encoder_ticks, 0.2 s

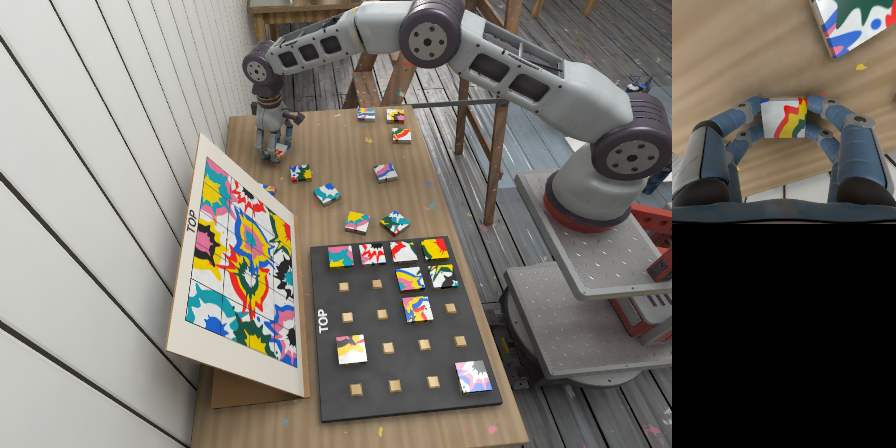R joints 24 64 51 0 64 -88, 985 -304 17, 1 0 -100, 44 90 1, 46, tips 18 -31 147, 18 32 147, -18 31 147, -18 -31 147. Torso joints 386. Camera 896 555 746, -5 -62 -78, -100 9 -1
2318,2778,2633,2052,2773,1052,46,18,-31,147,18,32,147,-18,31,147,-18,-31,147,386

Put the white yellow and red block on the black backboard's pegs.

2318,2769,2632,2052,2785,1052,31,18,-27,145,18,23,144,-18,23,145,-18,-24,145,386
